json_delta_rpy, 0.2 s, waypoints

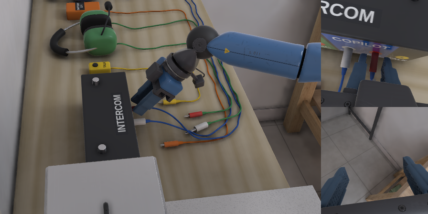R 468 -7 127, 61 43 -67, 76 -54 35, 94. L 359 774 53, 5 64 -77, 100 -7 0, 28. Base. Camera -428 942 772, 71 -20 -67, -23 -97 4

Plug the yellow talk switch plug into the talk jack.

{"right": {"position": {"x": 0.2, "y": 0.2, "z": -0.1}}, "left": {"position": {"x": -0.3, "y": -7.5, "z": 7.6}}, "base": {"forward": 0.1, "left": 0.2, "turn_left": 0.0}}
